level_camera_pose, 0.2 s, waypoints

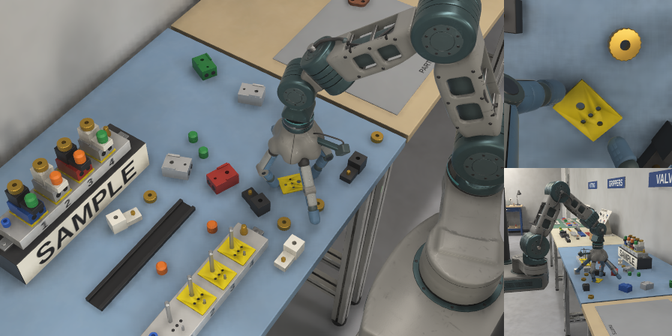R 83 1124 912, 0 100 0, -96 0 -28, 64, tips 0 -42 158, 124 0 138, 0 42 158, -124 0 138. Base. Camera 1149, 0 77 64, 100 0 0
R521781478500600500404500472064t500500500i500500500m500500500r500500500 B500500500

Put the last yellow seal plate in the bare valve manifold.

R521784478500600500404500472064i499500500r501500500
